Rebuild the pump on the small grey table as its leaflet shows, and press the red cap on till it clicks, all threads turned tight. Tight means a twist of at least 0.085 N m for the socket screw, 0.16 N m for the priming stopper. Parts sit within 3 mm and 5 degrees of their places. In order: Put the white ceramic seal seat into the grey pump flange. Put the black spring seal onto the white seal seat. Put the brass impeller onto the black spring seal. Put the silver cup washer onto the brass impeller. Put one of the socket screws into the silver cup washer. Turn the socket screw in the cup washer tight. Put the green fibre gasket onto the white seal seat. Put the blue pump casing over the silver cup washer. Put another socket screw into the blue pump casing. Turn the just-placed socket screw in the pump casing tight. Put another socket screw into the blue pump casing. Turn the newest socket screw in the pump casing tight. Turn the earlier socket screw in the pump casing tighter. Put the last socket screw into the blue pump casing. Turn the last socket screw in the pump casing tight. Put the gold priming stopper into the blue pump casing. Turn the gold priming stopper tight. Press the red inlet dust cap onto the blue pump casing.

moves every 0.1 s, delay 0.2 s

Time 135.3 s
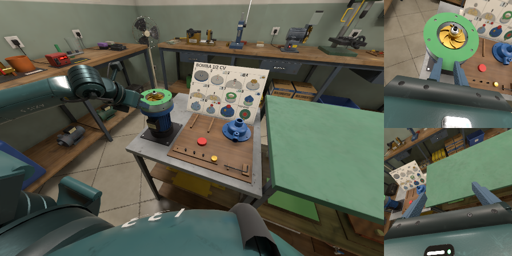C542 R635503231525550583592515463110e607544155 L452571359526571566593500464027e375539280 E520542

hold
L500501500
L500502500
L500503500
L500503500
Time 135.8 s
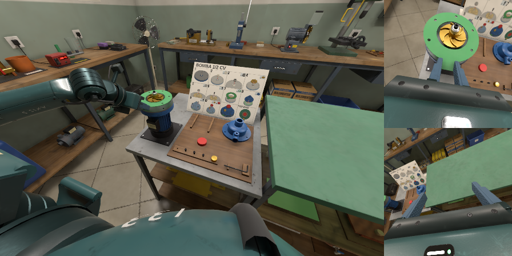C542 R634503231525550583592515463110e607544155 L452572359526571566593500464027e375539280 E520542

L500504500
L500504500
L500503500
L500503500
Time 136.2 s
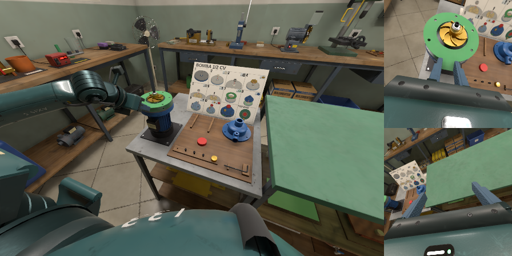C542 R634503231525550583592515463110e607544155 L452573359526571566593500464027e375539280 E520542

L500504500
L500504500
L500503500
L500503500
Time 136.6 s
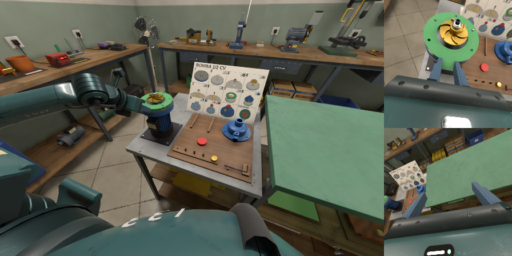C542 R634503231525550583592515463110e607544155 L452575359526571566593500464027e375539280 E520542

L500503500
L500503500
L500504500
L500504500
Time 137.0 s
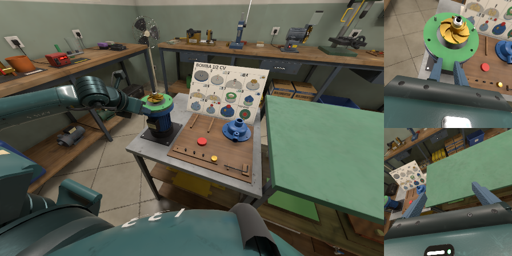C542 R634503231525550583592515463110e607544155 L452576359526571566593500464027e375539280 E520542

L500503500
hold
hold
L500500500500500500500
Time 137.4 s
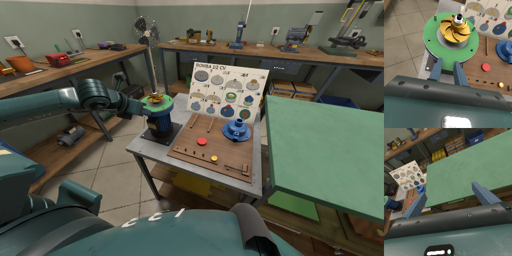C542 R634503231525550583592515463110e607544155 L452577359526570566593500464027e375539280 E520542

hold
hold
hold
L500500500500500500513
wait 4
